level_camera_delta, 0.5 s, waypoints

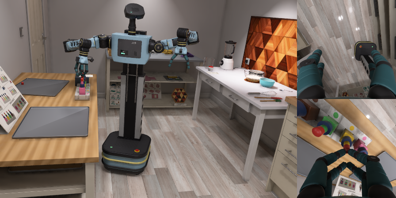R -452 479 1774, -13 98 -15, 74 0 -67, 4, tips 18 -9 130, 19 11 130, -19 7 130, -19 -6 129. L 240 359 1756, 0 100 0, -99 0 15, 112, tips 19 66 131, 19 -66 131, -19 -66 131, -19 66 131. Base. Camera 1482, 2 33 94, 100 -7 0

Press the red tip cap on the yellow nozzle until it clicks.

R483479505500501501517t500488501i500512501m500512501r500486501 L499500499 B500500500
